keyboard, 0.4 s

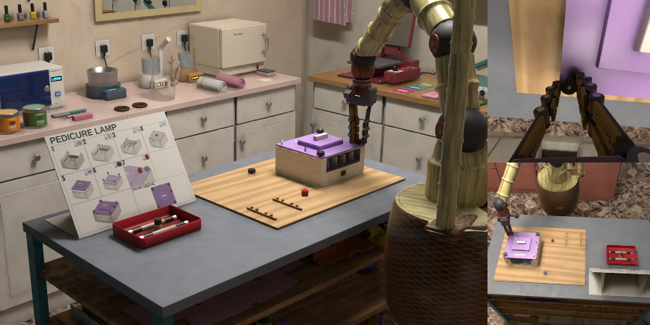R 391 706 2397, 0 100 1, -77 0 63, 25. Base. Camera 844, 0 31 95, 100 0 0

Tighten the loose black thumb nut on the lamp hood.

> a1 r1 e50 j1 x6
